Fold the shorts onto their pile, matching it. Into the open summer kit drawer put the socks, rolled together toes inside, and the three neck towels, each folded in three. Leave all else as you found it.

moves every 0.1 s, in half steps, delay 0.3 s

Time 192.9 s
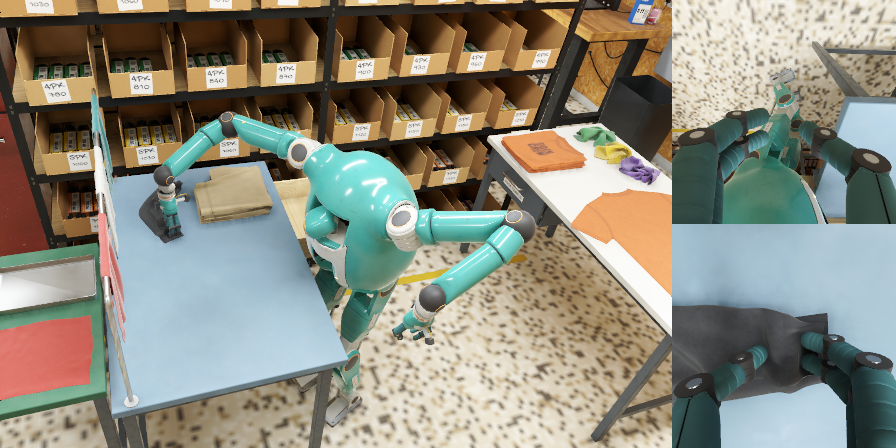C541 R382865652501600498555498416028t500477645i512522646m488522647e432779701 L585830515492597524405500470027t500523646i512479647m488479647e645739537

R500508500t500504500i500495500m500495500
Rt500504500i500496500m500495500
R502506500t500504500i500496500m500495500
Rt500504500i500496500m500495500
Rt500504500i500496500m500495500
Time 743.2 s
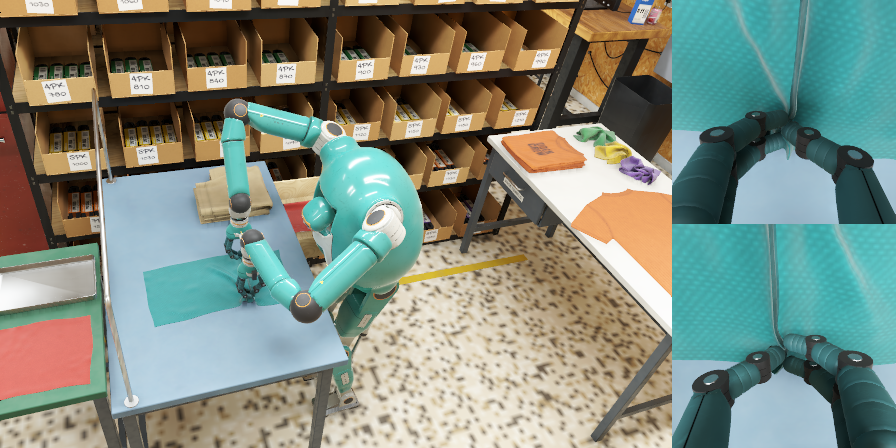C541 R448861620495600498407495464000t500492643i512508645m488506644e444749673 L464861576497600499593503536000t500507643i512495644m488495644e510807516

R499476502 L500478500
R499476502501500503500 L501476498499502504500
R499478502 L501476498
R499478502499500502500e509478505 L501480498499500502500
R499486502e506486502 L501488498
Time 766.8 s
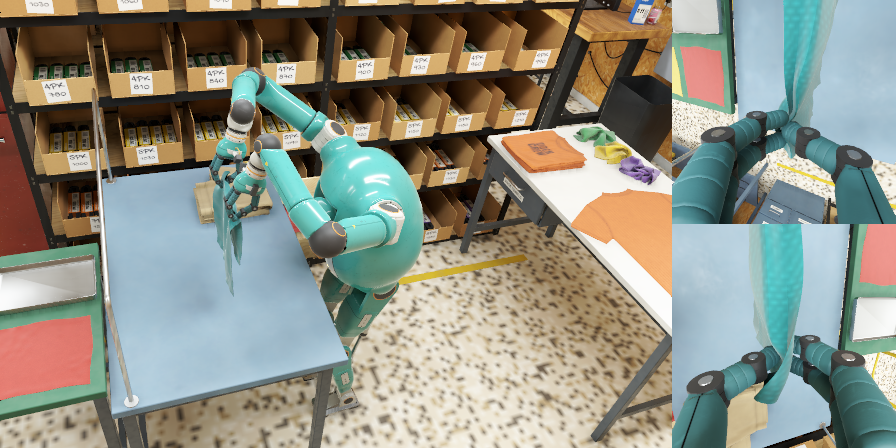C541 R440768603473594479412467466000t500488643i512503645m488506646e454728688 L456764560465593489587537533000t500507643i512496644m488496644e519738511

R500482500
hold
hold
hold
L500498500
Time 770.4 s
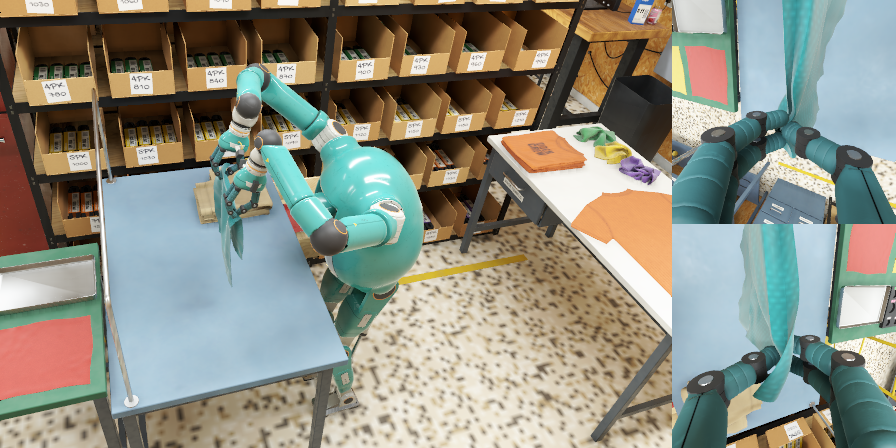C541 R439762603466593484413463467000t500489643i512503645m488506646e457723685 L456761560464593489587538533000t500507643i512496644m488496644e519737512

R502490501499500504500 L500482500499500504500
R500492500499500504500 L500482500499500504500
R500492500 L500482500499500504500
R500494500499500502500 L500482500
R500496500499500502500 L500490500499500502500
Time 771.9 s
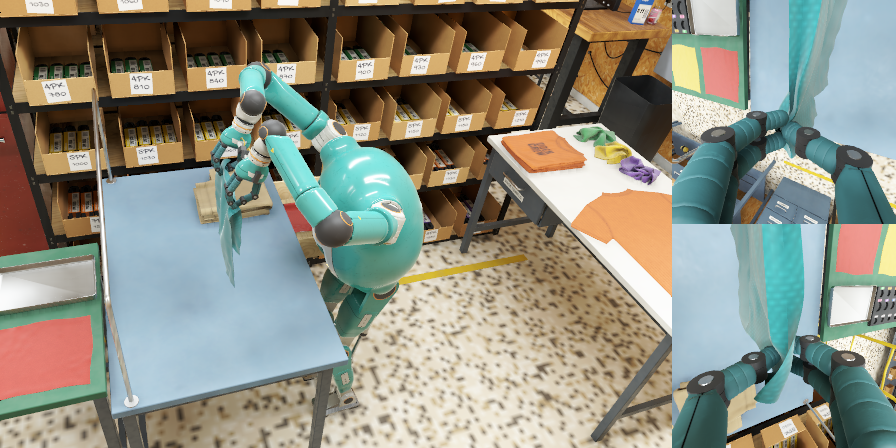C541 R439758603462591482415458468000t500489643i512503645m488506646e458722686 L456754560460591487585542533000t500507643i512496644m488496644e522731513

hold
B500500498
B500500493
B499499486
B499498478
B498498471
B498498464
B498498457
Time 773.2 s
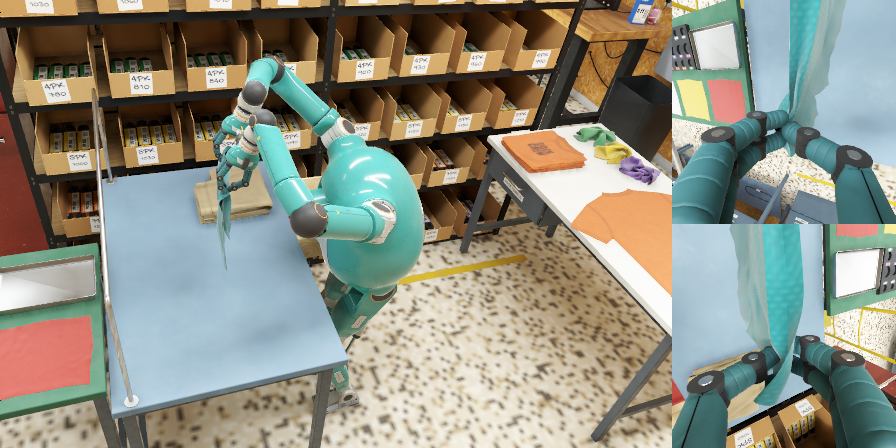C541 R438758623459591489411458482000t500489643i512503645m488506646e469722702 L447754578458591494589542518000t500507643i512496644m488496644e504731521

B496496427
Li500515492 B496496423
B496496420
Rm500482491 B496496418
B495495417
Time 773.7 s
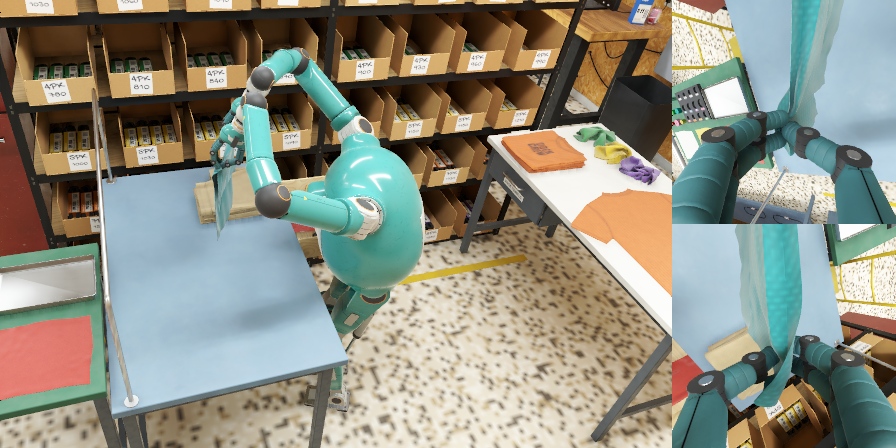C541 R442758657458591501410458507000t500489643i512503644m488506646e497722726 L439754611458591506590542493000t500507644i512496644m488495645e476731543

B495495416
Ri500485492 B495495415
Lm500516492 B496496415
B496496417
B496496419
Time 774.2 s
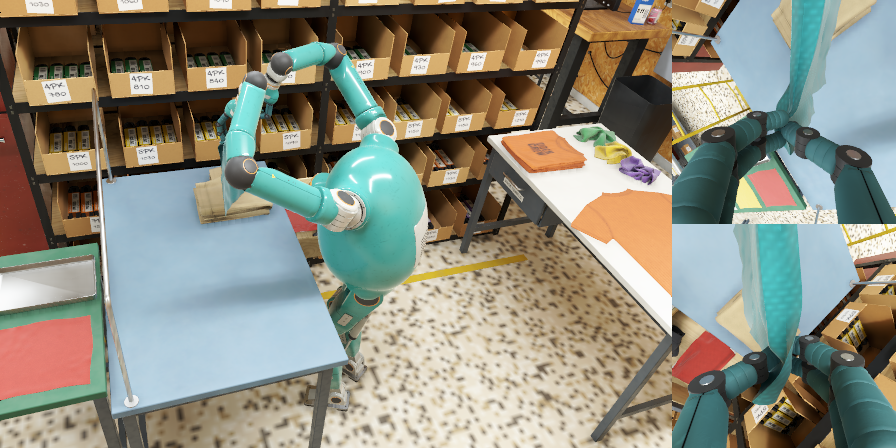C541 R458758692460591514416458534000t500490643i512502644m488505645e532722741 L441754649462591518584542466000t500506643i512496644m488495645e455731574

Rt500519490 B495495421
B495495423
B496496426
B497497431
B497497436
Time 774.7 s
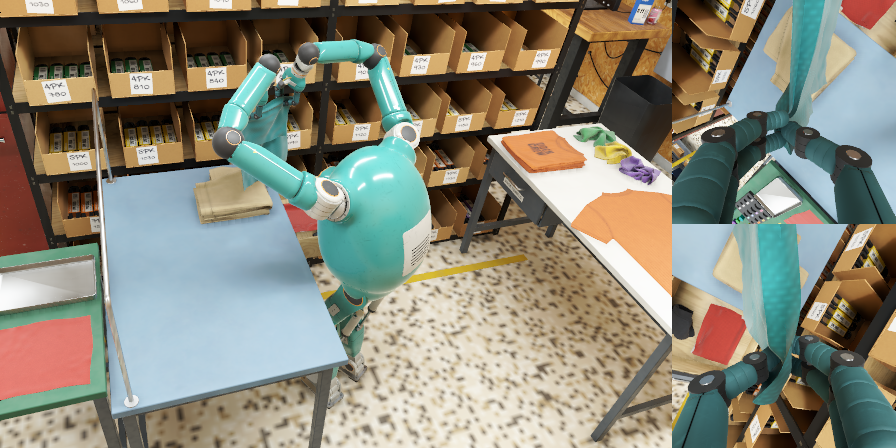C541 R484758720466591525431458558000t500490643i512502644m488505645e569722744 L454754685469591529570542442000t500506643i512496644m488495645e445731608

B497497441
B497497446
B497497451
B498497458
B498498465
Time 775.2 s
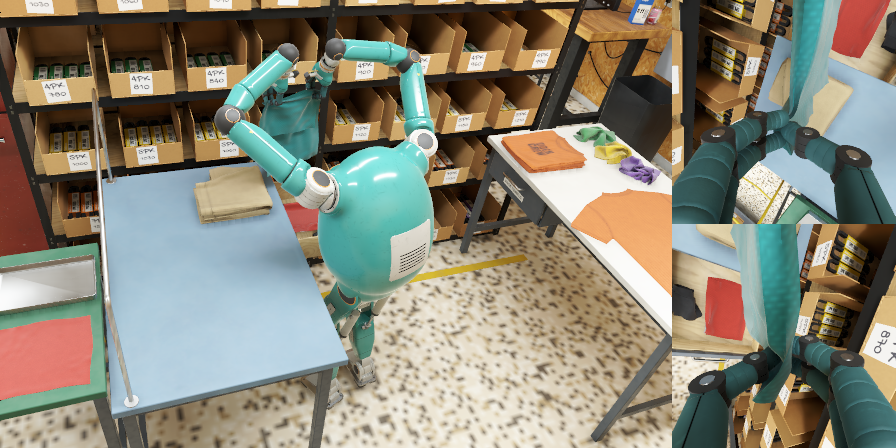C541 R509758736473591533447458573000t500490643i512502644m488505645e596722739 L472754709477591536553542427000t500506643i512496644m488495645e444731636

B499498472
B499499478
B499499486
B499500493
hold
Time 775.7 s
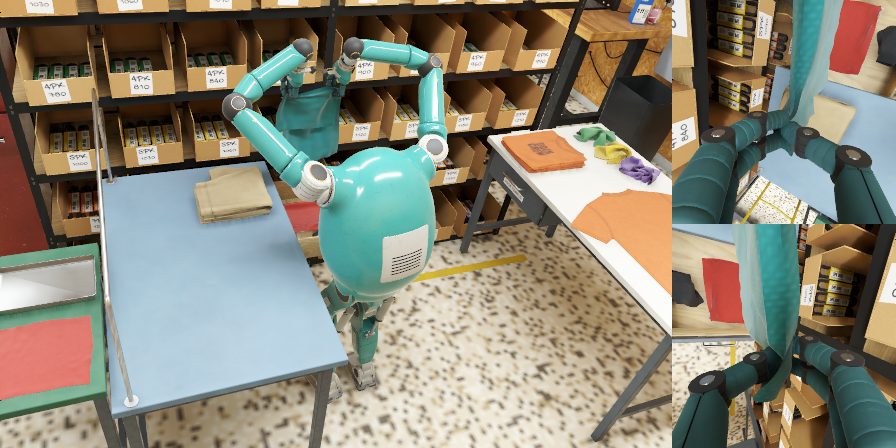C541 R524758742478591536457458580000t500490643i512502644m488505645e609722734 L484754720482591538543542420000t500506643i512496644m488495645e446731649

hold
hold
hold
hold
hold
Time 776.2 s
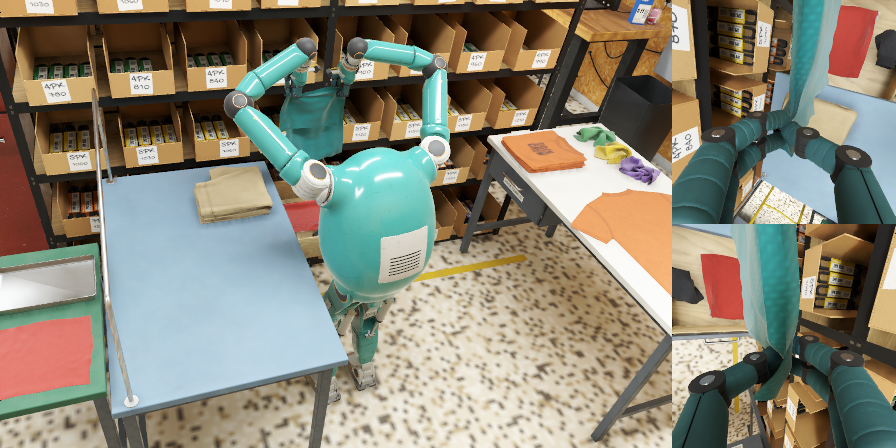C541 R527758742479591536459458581000t500490643i512502644m488505645e612722733 L486754721483591539541542419000t500506643i512496644m488495645e447731652

hold
hold
E500512
E500538
E500571
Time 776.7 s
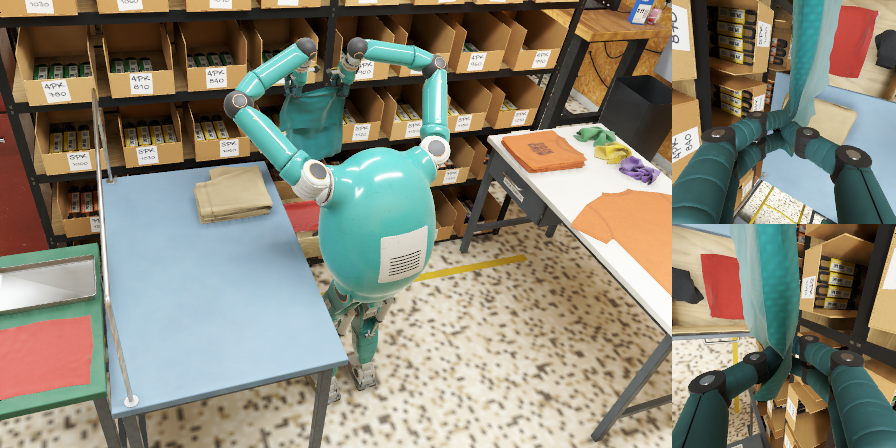C541 R528758743479591536459458581000t500490643i512502644m488505645e612722733 L486754722483591539541542419000t500506643i512496644m488495645e447731652

E500598
E500607
E500596
E500567
hold
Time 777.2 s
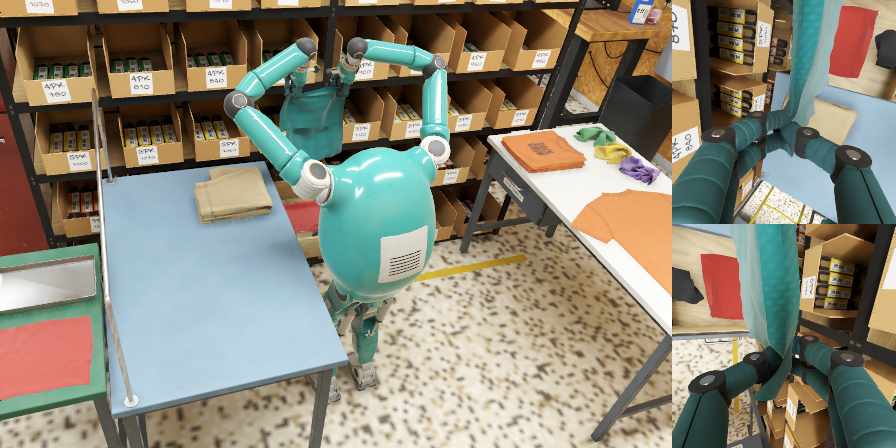C541 R528758743479591536459458581000t500490643i512502644m488505645e612722733 L486754722483591539541542419000t500506643i512496644m488495645e447731652

hold
hold
hold
hold
hold
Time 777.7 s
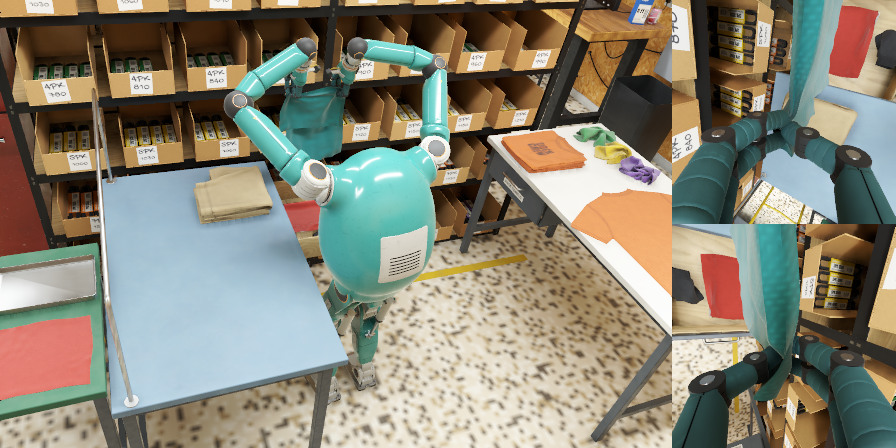C541 R528758743479591536459458581000t500490643i512502644m488505645e612722733 L486754722483591539541542419000t500506643i512496644m488495645e447731652

R507516495498502499500 L505516498498502499500
R514534489496506498500 L511532496496506498500
R518542487496506498500 L513540496496506498500
R518538487496506498500 L513538496496506498500
R519538485496506498500 L513536496496506498500
R517540484496506498500 L512538495496508498500
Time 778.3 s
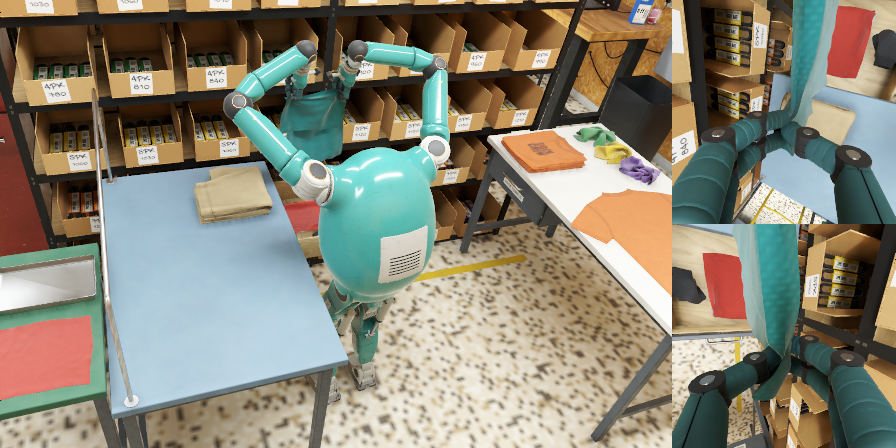C541 R529763741480591536461459583000t500490642i512502644m488505645e614724734 L488758721485591538539541417000t500506643i512496644m488495645e446733652

R516540486496506498500 L513538496496508498500
R517538488496506498500 L513538497496506498500
R518538487495506497500 L513538497496506498500
R516540486494506499500 L513538496495506497500
R516540486496506500500e510506503 L512538495496506498500
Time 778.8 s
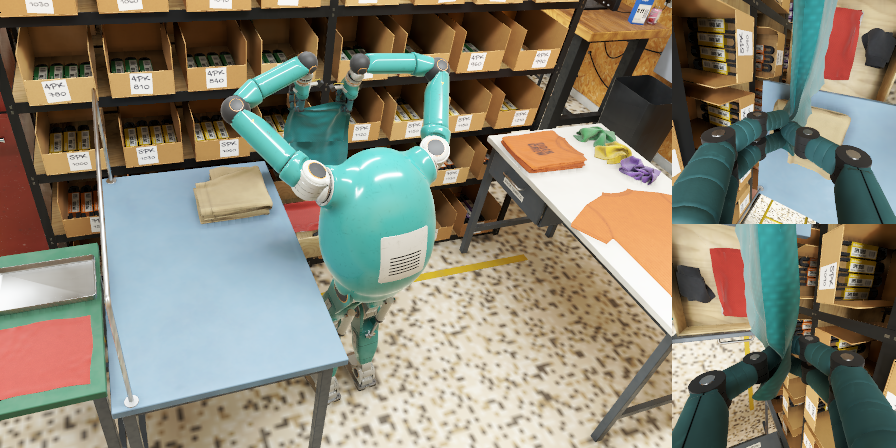C541 R534772738483592534465462585000t500490642i512502644m488505645e616726735 L491767720488592536535538414000t500506643i512496644m488495645e444737653

R515540488496506498500 L510538494496506498500
R512540486495504497500 L509540491496504498500
R507544486495500497500 L506544487494502499500
R506542487495500497500 L505542487494500499500
R506542487494500499500 L505542487495500497500
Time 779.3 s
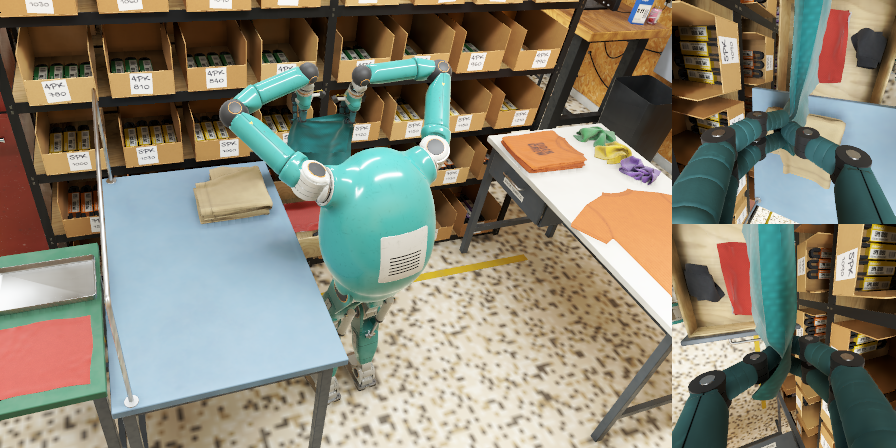C541 R538784734486594531469466589000t500490642i512502644m488505645e618729737 L495778718492594533531534411000t500506643i512496644m488495645e442742654

R505542487494500499500 L505542487495500497500e496512500
R505542487495500497500 L505542487494500499500e496510500
R506542487495500497500 L506540487495500497500
R507542486495500497500 L506542487495500497500
R505542485494500499500 L505542487495500497500
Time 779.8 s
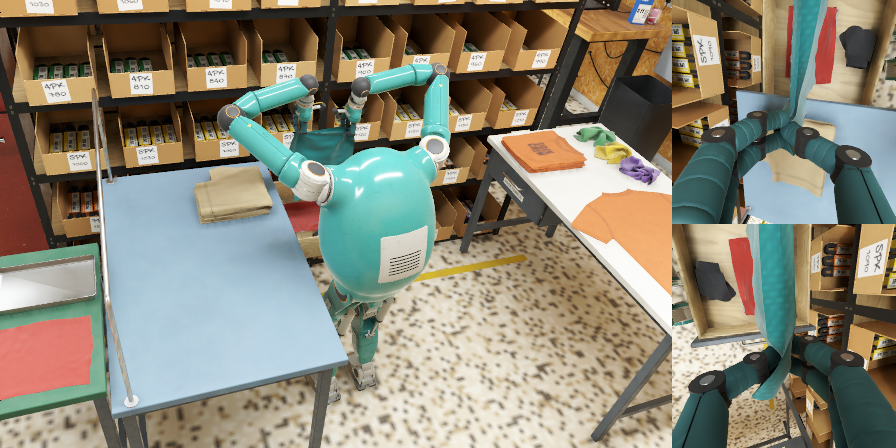C541 R540796730488596526469471591000t500490642i512502644m488505645e617734740 L496790715493596528531529409000t500506643i512496644m488495645e441746655

R505542487496500500500 L505542487495500497500
R505542489496500498500e495512506 L505542487496500500500
R505542489495500497500 L504544488496500500500
R504542493494500499500 L504542493496500498500
R503544495 L503544495496500498500
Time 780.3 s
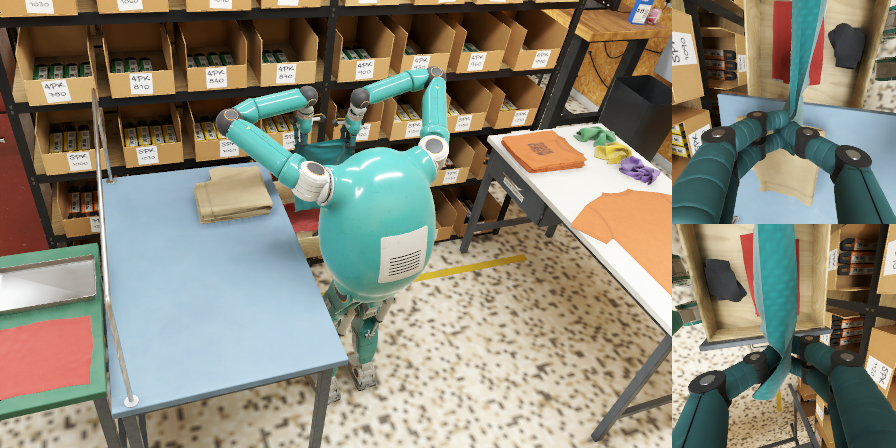C541 R541808726490597522469476592000t500490642i512502644m488505645e615738742 L498802711495597523532524408000t500506643i512496644m488495645e439751655

R501526498498500499500 L501526498498500499500
R501508498
hold
hold
hold
